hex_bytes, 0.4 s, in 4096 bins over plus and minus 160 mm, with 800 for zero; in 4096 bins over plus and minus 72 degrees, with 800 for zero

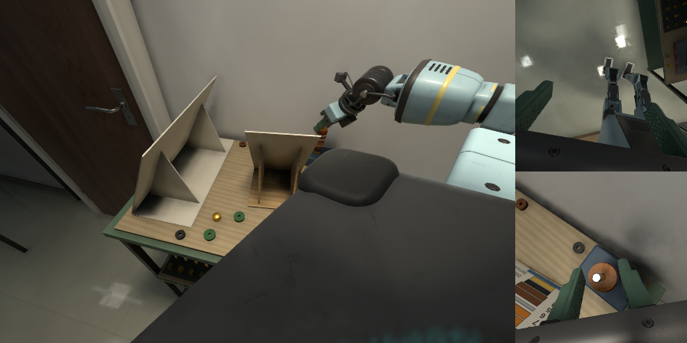R 216 392 596, -28 84 45, 84 0 54, 40. L -312 168 -112, 0 100 0, 70 0 72, 110. Base. Head -46 46. Camera 556, 0 71 70, 100 0 0

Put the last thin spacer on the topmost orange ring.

7AA7E97BE80280B7F0999800800800800800800000800800800800800
